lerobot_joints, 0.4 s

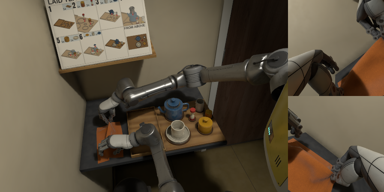R joints 51 36 -47 74 48 -48 16, 821 -197 941, 11 5 -99, 89 43 13, 0, tips 17 43 135, 26 53 135, 6 54 136, -11 51 131. L joints 48 5 -65 65 -27 -81 96, 752 -31 928, 53 18 -83, -79 -27 -56, 47, tips 13 -19 134, 25 -83 135, 7 -83 135, -11 -83 131. Torso joints 813. Base. Camera 368 418 1744, 26 -70 -67, -96 -25 -11
{"right_j1.pos": 50.5, "right_j2.pos": 35.8, "right_j3.pos": -46.8, "right_j4.pos": 74.2, "right_j5.pos": 48.1, "right_j6.pos": -48.1, "right_j7.pos": 15.9, "right_grip.pos": 0, "right_thumb_x.pos": 17.3, "right_thumb_y.pos": 43.3, "right_thumb_z.pos": 134.6, "right_index_x.pos": 25.8, "right_index_y.pos": 52.6, "right_index_z.pos": 135.2, "right_middle_x.pos": 6.3, "right_middle_y.pos": 54.0, "right_middle_z.pos": 135.9, "right_ring_x.pos": -11.1, "right_ring_y.pos": 51.4, "right_ring_z.pos": 131.4, "left_j1.pos": 47.7, "left_j2.pos": 4.6, "left_j3.pos": -65.3, "left_j4.pos": 65.1, "left_j5.pos": -26.9, "left_j6.pos": -80.9, "left_j7.pos": 96.0, "left_grip.pos": 46, "left_thumb_x.pos": 13.4, "left_thumb_y.pos": -19.3, "left_thumb_z.pos": 134.0, "left_index_x.pos": 24.7, "left_index_y.pos": -82.8, "left_index_z.pos": 135.3, "left_middle_x.pos": 6.6, "left_middle_y.pos": -82.5, "left_middle_z.pos": 135.4, "left_ring_x.pos": -11.3, "left_ring_y.pos": -83.3, "left_ring_z.pos": 131.5, "t1.pos": 813.3, "forward.pos": 0.0, "left.pos": 0.0, "turn_left.pos": 0.0}

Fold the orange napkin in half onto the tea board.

{"right_j1.pos": 50.5, "right_j2.pos": 35.8, "right_j3.pos": -46.8, "right_j4.pos": 74.2, "right_j5.pos": 48.1, "right_j6.pos": -48.0, "right_j7.pos": 15.9, "right_grip.pos": 0, "right_thumb_x.pos": 23.8, "right_thumb_y.pos": 87.4, "right_thumb_z.pos": 108.3, "right_index_x.pos": 16.9, "right_index_y.pos": 27.5, "right_index_z.pos": 120.5, "right_middle_x.pos": 5.1, "right_middle_y.pos": 39.5, "right_middle_z.pos": 127.7, "right_ring_x.pos": -11.1, "right_ring_y.pos": 51.9, "right_ring_z.pos": 131.3, "left_j1.pos": 48.9, "left_j2.pos": 3.4, "left_j3.pos": -60.0, "left_j4.pos": 65.1, "left_j5.pos": -19.0, "left_j6.pos": -81.9, "left_j7.pos": 90.4, "left_grip.pos": 50, "left_thumb_x.pos": 13.0, "left_thumb_y.pos": -16.4, "left_thumb_z.pos": 134.0, "left_index_x.pos": 24.7, "left_index_y.pos": -84.8, "left_index_z.pos": 135.3, "left_middle_x.pos": 6.6, "left_middle_y.pos": -85.1, "left_middle_z.pos": 135.3, "left_ring_x.pos": -11.3, "left_ring_y.pos": -85.4, "left_ring_z.pos": 131.4, "t1.pos": 814.1, "forward.pos": 0.0, "left.pos": 0.0, "turn_left.pos": 0.0}
